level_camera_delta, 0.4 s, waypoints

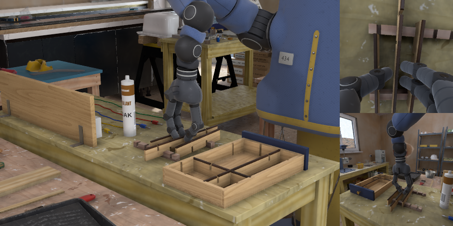R 29 501 1500, -6 100 7, -69 -10 72, 13, tips 0 -18 176, 15 17 178, -15 17 178. Camera 550, -1 28 96, 100 2 0

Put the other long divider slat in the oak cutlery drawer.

R500503502500500500487t500507500i500493500m500491500
